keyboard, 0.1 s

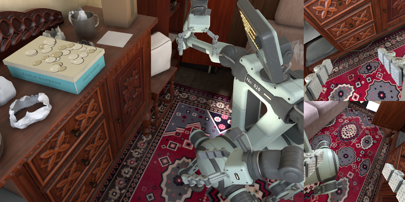R 177 509 822, -7 63 -77, -100 -3 6, 116. L 119 586 371, -71 60 36, 56 17 81, 95. Camera 1487, 0 67 74, 100 0 0

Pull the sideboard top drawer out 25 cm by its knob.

L> a21 f7 w7 i1 q1 x6
